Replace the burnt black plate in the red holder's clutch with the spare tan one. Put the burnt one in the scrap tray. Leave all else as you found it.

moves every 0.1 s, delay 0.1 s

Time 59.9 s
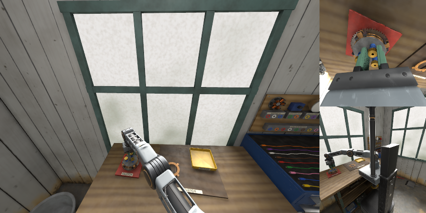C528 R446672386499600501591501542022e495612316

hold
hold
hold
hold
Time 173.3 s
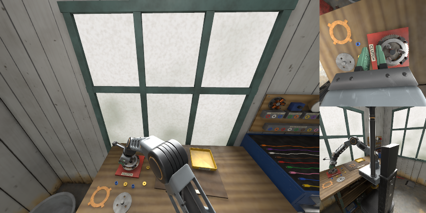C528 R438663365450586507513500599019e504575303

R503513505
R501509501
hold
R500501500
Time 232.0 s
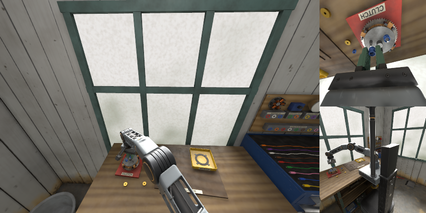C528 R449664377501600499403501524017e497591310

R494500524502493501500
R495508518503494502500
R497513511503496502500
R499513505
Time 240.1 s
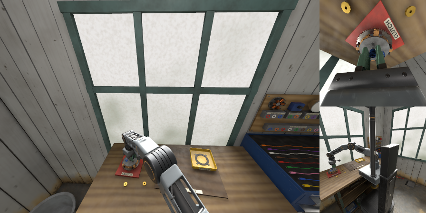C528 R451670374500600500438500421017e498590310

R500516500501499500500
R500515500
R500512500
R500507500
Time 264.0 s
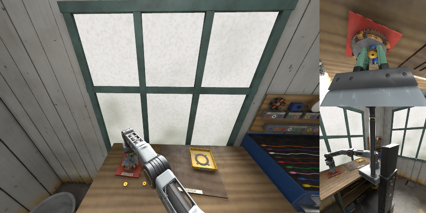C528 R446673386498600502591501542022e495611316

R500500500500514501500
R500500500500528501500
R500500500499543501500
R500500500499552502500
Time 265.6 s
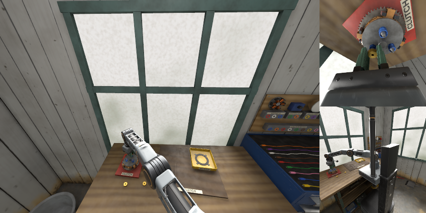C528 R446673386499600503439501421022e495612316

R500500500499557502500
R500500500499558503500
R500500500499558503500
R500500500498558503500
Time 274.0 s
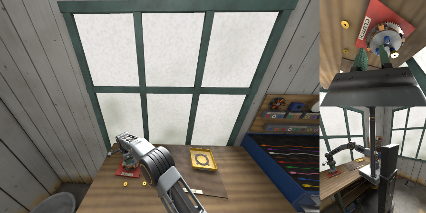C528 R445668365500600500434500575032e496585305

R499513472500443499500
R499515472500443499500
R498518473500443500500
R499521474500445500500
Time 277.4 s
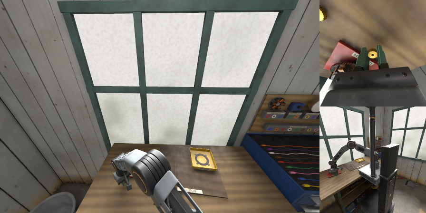C528 R443685346500600500438500422022e491584300

R497471522500442499500
R497475523500440499500
R496478523500440500500
R496480523501440500500
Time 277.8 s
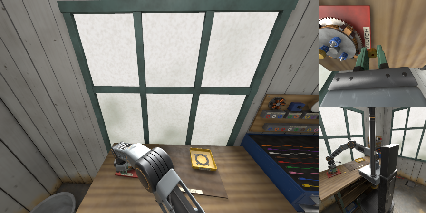C528 R442673356500600500515500401022e494583301

R496483522501439500500
R497486522500440499500
R496488523500440499500
R496490523500440500500
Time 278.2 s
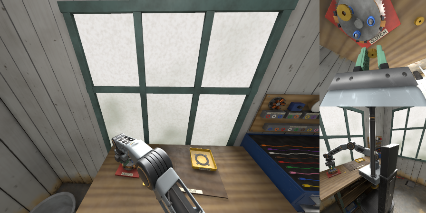C528 R440666366501600500591499458022e493590306

R496493522501440500500
R497500521501444500500
R497507518500451500500
R498513512500468500500
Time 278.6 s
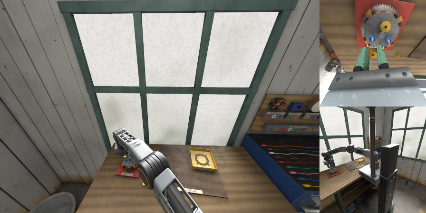C528 R439665374500600500596500528022e492597310

R499514505500485500500
R500509501500495500500
hold
hold
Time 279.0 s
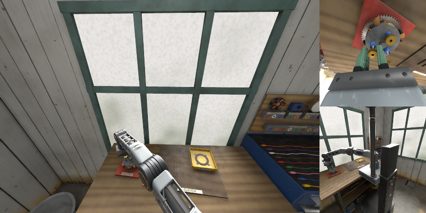C528 R438669377500600500588500548022e492606312

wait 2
R500504500
R501508500
R501510500
R500509500
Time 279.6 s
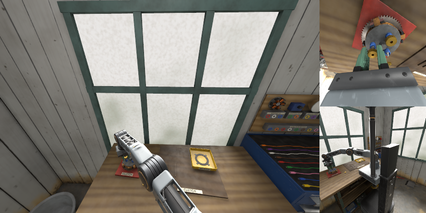C528 R439671377500600500588500548022e492606312

hold
hold
hold
R500502501501514500500
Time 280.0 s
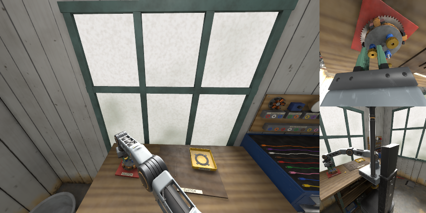C528 R439673376500600500588500548022e491607313

R500502501500529500500
R500502501500543501500
R500502501500552501500
R500502501500557500500
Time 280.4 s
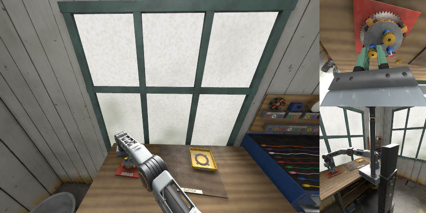C528 R439673377500600500599500514022e491607312

R500502501500558501500
R500502501500559501500
R500502501500559501500
R500502501500559501500
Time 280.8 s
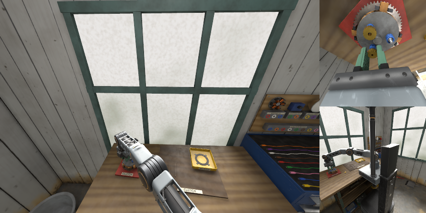C528 R439673376500600500578500437022e491607312

R500502501500558501500
R500502501500559501500
R500502501500558501500
R500502501500559500500
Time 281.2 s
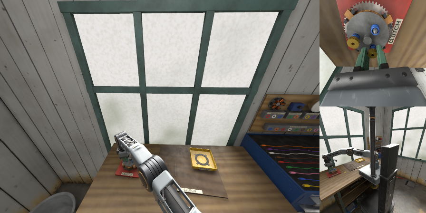C528 R439673377500600500505500400022e491607312

R500502500500559500500
R500502500500559501500
R500502500500558501500
R500502500500558501500
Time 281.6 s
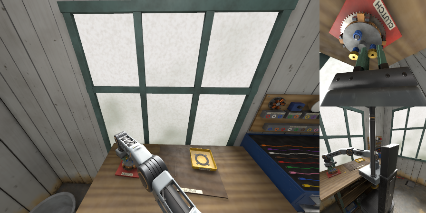C528 R439673376500600500429500430022e491607312

R500502500499559501500
R500502500499559501500
R500502500500558501500
R500502500500558501500
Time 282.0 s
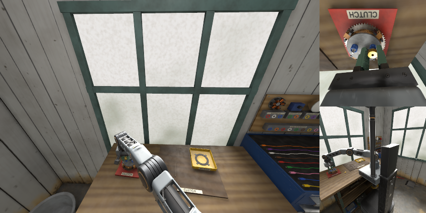C528 R439673376500600500400500505022e491607312

R500502500500559501500
R500502500500559501500
R499502500500558501500
R499502500500558501500
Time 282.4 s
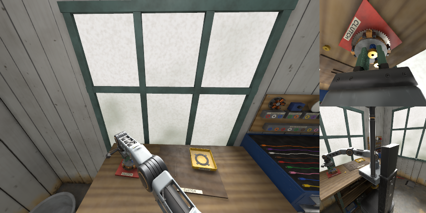C528 R439673376501600500437500578022e491607312

R499502500500558501500
R499502501500558501500
R499502501500556501500
R499502501500547501500
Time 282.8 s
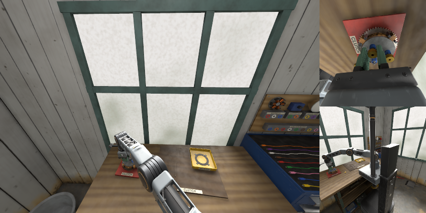C528 R439673377501600500515500599022e491607313

R499502501500535501500
R499501501500520501500
hold
hold
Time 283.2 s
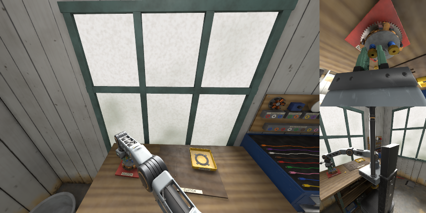C528 R439673377500600500563500578022e491607313

hold
R499502501500500501510
hold
hold
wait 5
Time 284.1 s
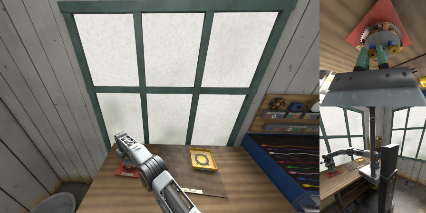C528 R439673377500600500563500577026e491607313

R500500500
hold
R500499500500493500500
R500500500500480500500
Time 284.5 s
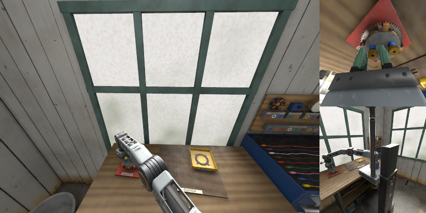C528 R438673377500600500563500578032e491607312

R500500500501465500500
R500500500501452500500
R500500500500445499500
R500500500500442499500
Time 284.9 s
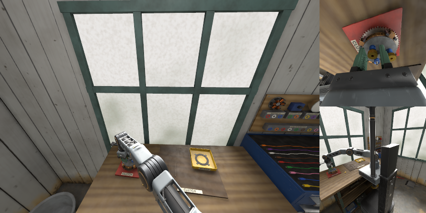C528 R438673377499600500512500599032e491606312

R500500500500442499500
R501499500500442500500
R501499500500442500500
R500499500500442500500
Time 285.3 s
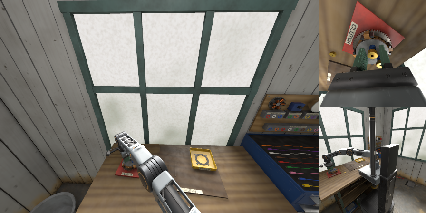C528 R439673377500600500435500576032e491607312

R500500500500442500500
R500500500500442500500
R501500500501442500500
R500500500501442499500
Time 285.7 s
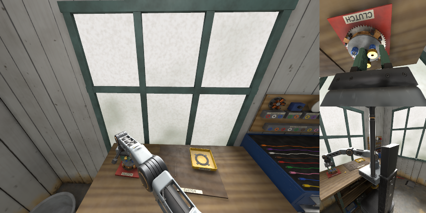C528 R439673377500600500400500502032e491607312

R500500500500442499500
R500500500500442499500
R501499500500443500500
R500499499500442500500
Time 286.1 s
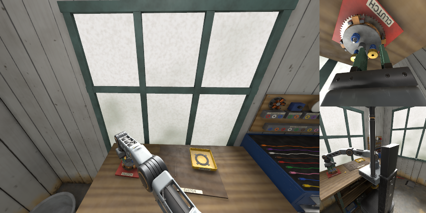C528 R439673377500600500432500427032e491607312

R500500500500442500500
R500500500500442499500
R500500500501443499500
R500500500501443500500
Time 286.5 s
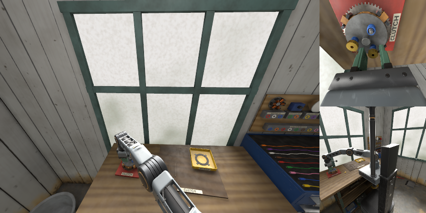C528 R439673376500600500518500402032e491607312

R500499500500442500500
R501499500500442500500
R500500500500442500500
R500500500500442499500
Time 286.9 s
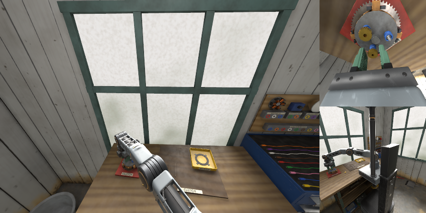C528 R439673376500600500579500439032e491606312

R500500500500442499500
R500500500500442500500
R500499500500448500500
R501499500501459500500
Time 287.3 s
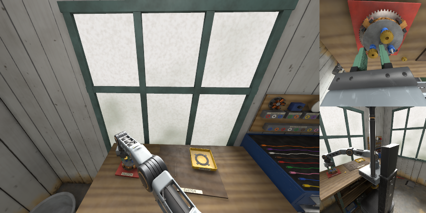C528 R439673376500600500598500518032e491607312

R500500500500473500500
R500500500500488500500
R500500500500497500500
hold
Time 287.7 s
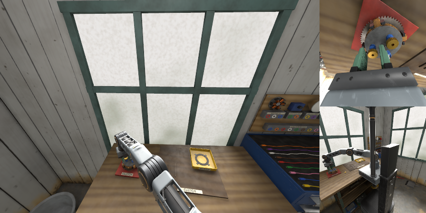C528 R439673376500600500588500548032e491607312

hold
R500500500500501500467
hold
R500500500500500500500
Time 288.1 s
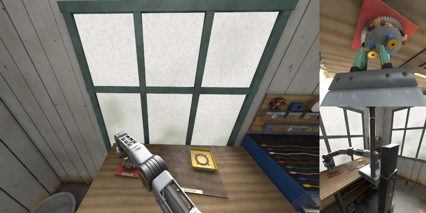C528 R439673376500600500588500548032e491606312

hold
hold
R500500500
hold
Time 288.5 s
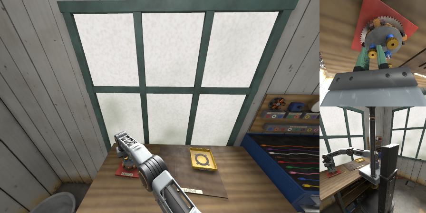C528 R439673376500600500588500548022e491607312

hold
R500500500500507500500
R500500500500520500500
R500500500500536500500
R500500500500548501500
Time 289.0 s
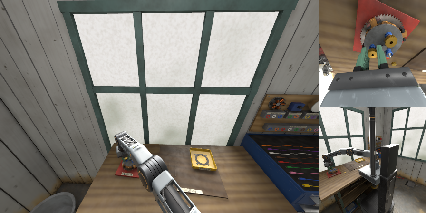C528 R439673376500600500598500522022e491607312

R500500500500555501500
R500500500500557501500
R500500500500558501500
R500500500500558501500
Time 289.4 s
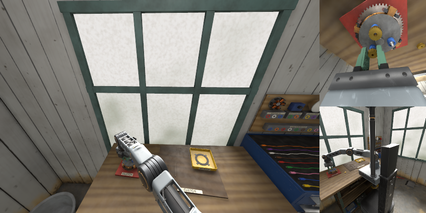C528 R439673376501600500589500454022e491607312

R500500500500558501500
R500500500500558501500
R500500500500558501500
R500500500500558501500
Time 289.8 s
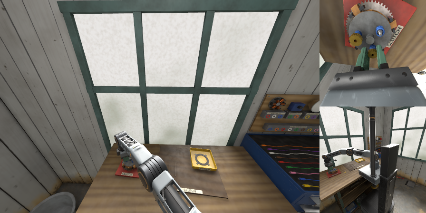C528 R439673376501600500525499403022e491607312

R500500500501558501500
R500500500501558501500
R500500500500558500500
R500500500500558500500
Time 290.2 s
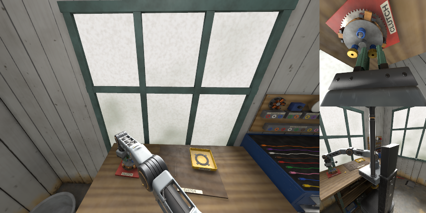C528 R439673376500600500445500416022e492606312

R500500501500558500500
R500500501500558500500
R500500501500558501500
R500500501500558501500
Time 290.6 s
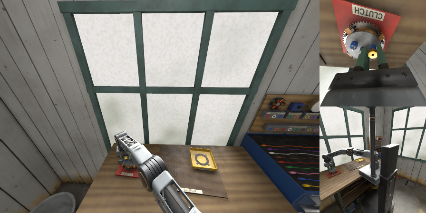C528 R439673376500600500401500485022e491607313

R500500501500558501500
R500500501500558501500
R500500501500558501500
R500500501500558501500
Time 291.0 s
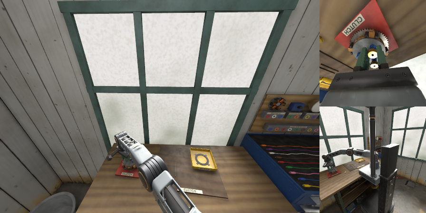C528 R439673376500600499422501563022e491607312

R500500500500558501500
R500500500500558501500
R500500500500558500500
R500500500500558500500
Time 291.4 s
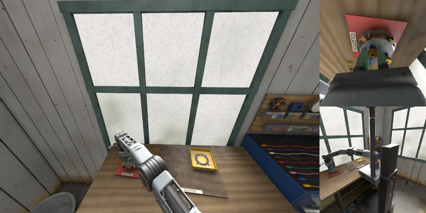C528 R439673376500600499495501600022e492607312

R500500500500552500500
R500500500500541500500
R500500500500527500500
R500500500501513500500
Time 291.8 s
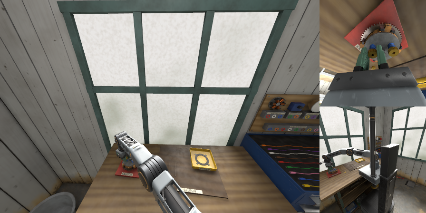C528 R439673376500600500561500579022e491607312

hold
R500500500500500500500
hold
hold
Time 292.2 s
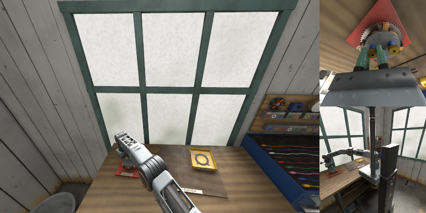C528 R439673376500600500564500577022e491607312

hold
R500500500500500500510
hold
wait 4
R501500500500492500500
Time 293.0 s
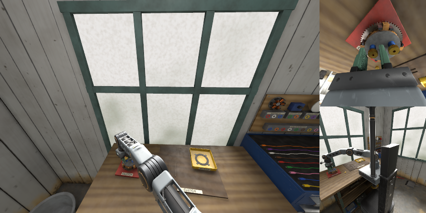C528 R439673376500600500564500577032e491607312

R501500500500479500500
R500500500500465500500
R500500500501452500500
R500500500501445500500
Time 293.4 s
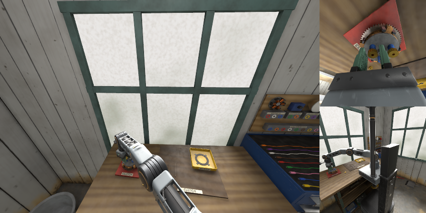C528 R439673376500600500540500592032e491607312

R500499500500443499500
R500499500500442499500
R500500500500442500500
R500500500500442500500
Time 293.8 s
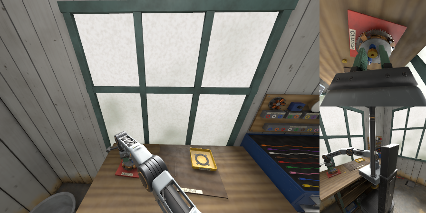C528 R439673376500600500451500587032e492607312

R501500500500442500500
R500500500500442499500
R500500500500442499500
R500500500500442500500
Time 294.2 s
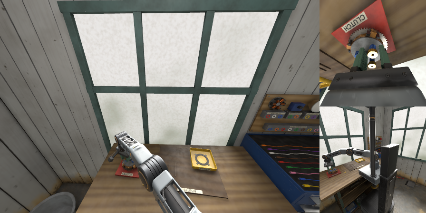C528 R439673376500600500406500533032e491607312

R501500500500442500500
R501499500501443500500
R500500500501442500500
R500500500500442499500
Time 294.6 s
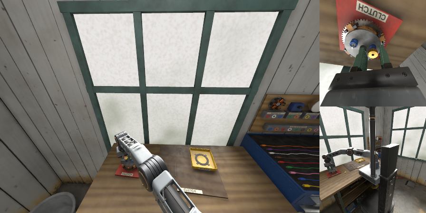C528 R439673376500600500412500452032e491606312

R500500500500442499500
R500500500500442500500
R500500500500442500500
R500500500500443499500
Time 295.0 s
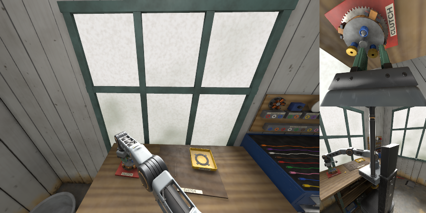C528 R439673376500600500477500403032e491607312

R500500500501442499500
R500500500500442500500
R500499500500442500500
R500500500500442500500
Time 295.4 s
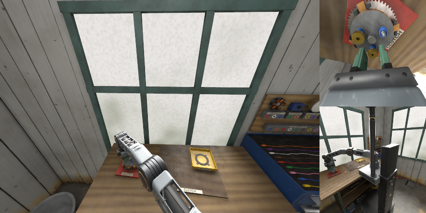C528 R439673376500600500557500418032e491607312

R500500500501442500500
R501500500500442500500
R501500500500442499500
R500500500500448499500
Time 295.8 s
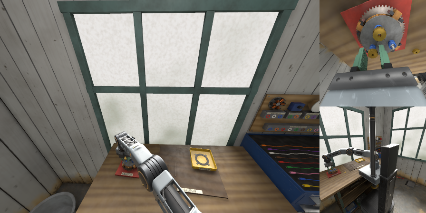C528 R439673376500600500599500487032e491606312

R499500500500459500500
R500500500500473500500
R501500500500488500500
hold
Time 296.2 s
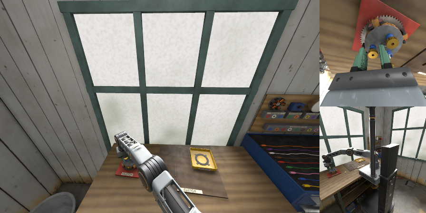C528 R439673376500600500588500548032e491607312

hold
R500500500500500500468
hold
hold
hold
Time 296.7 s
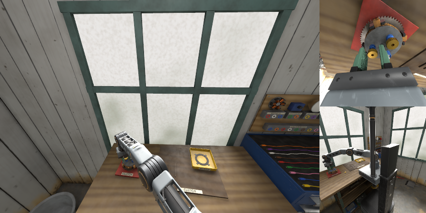C528 R439673376500600500588500548032e491607312

hold
hold
R500500500500503500500
R500500500500514500500
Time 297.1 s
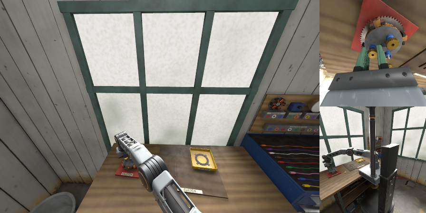C528 R439673376500600500588500548022e491607312

R500500500500528501500
R500500500500542501500
R500500500500552501500
R500500500500557501500
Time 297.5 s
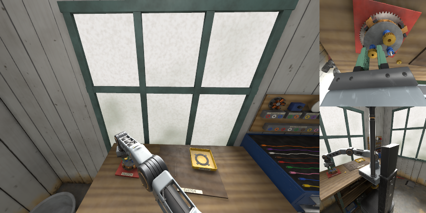C528 R439673376500600500600500504022e491607312

R500500500500558501500
R500500500500558501500
R500500500500558501500
R500500500500558501500
